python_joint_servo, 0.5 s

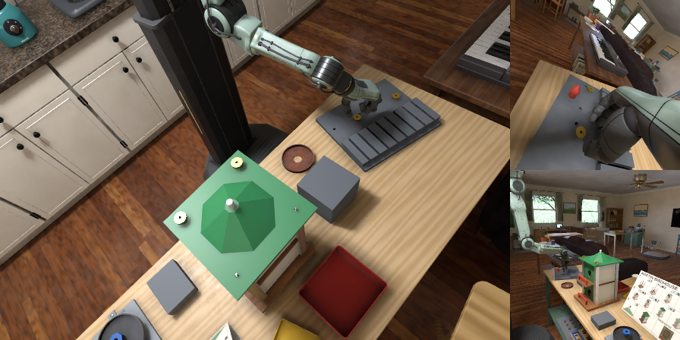R joints -3 0 80 32 -59 -61, 507 125 78, 0 0 -100, 61 79 -1, 40, tips 19 27 149, 31 86 150, 8 86 150, -13 48 80. Torso joints 826. Base. Camera 770 -559 915, -43 31 -85, 78 60 -18
arm.servo_j([-0.046, 0.004, 1.394, 0.561, -1.024, -1.069])
arm.gripper.move(0.040)
arm.move_thumb(0.019, 0.027, 0.149)
arm.move_index(0.031, 0.086, 0.150)
arm.move_middle(0.008, 0.086, 0.150)
arm.move_ring(-0.013, 0.048, 0.080)
torso.move(0.826)
base.move(0.000, 0.000, 0.000)

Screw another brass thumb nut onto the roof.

arm.servo_j([-0.073, 0.011, 1.325, 0.576, -0.953, -1.081])
arm.move_index(0.031, 0.085, 0.150)
arm.move_middle(0.008, 0.085, 0.149)
arm.move_ring(-0.013, 0.049, 0.079)
